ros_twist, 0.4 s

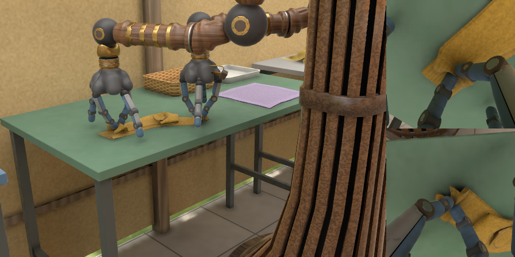R 342 169 34, 0 0 -100, 74 67 0, 0, tips 0 -7 180, 131 0 169, 0 11 179, -133 0 168. L 450 435 29, 0 0 -100, 12 -99 0, 0, tips 0 22 177, 115 0 177, 0 3 176, -115 0 177. Base. Camera -675 1120 459, 70 -63 -33, -67 -74 -2

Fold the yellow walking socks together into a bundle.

right_twist: {linear: {x: 0.012, y: 0.021, z: 0.052}, angular: {x: 0.00, y: 0.00, z: 0.00}}
right_gripper: {position: 0.000}
right_thumb: {thumb_x: 0.000, thumb_y: 0.000, thumb_z: 0.000}
right_index: {index_x: -0.014, index_y: 0.000, index_z: 0.008}
right_middle: {middle_x: 0.000, middle_y: 0.000, middle_z: 0.000}
right_ring: {ring_x: 0.011, ring_y: 0.000, ring_z: 0.006}
left_twist: {linear: {x: 0.000, y: 0.000, z: 0.000}, angular: {x: 0.00, y: 0.00, z: 0.00}}
left_gripper: {position: 0.000}
left_thumb: {thumb_x: 0.000, thumb_y: 0.000, thumb_z: 0.000}
left_index: {index_x: 0.000, index_y: 0.000, index_z: 0.000}
left_middle: {middle_x: 0.000, middle_y: 0.000, middle_z: 0.000}
left_ring: {ring_x: 0.000, ring_y: 0.000, ring_z: 0.000}
cmd_vel: {linear: {x: 0.000, y: 0.000}, angular: {z: 0.000}}
